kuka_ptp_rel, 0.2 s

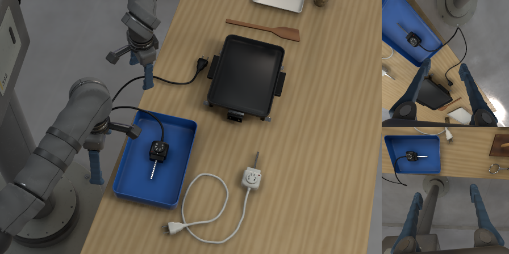R joints 113 56 -89 122 -111 124 -159, 399 -233 345, 0 1 -100, 7 -100 -1, 124. L joints 90 30 -79 112 -133 132 -112, 442 98 250, -3 8 -100, -56 82 8, 76. Camera 638 -858 1597, -2 51 -86, 99 13 5

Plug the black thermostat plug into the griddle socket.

R: PTP_REL {A1 -0.01, A2 0.11, A3 -0.08, A4 -0.07, A5 -0.06, A6 -0.02, A7 -0.18}
L: PTP_REL {A1 -1.61, A2 -5.51, A3 -1.13, A4 -7.51, A5 -2.36, A6 0.17, A7 6.16}
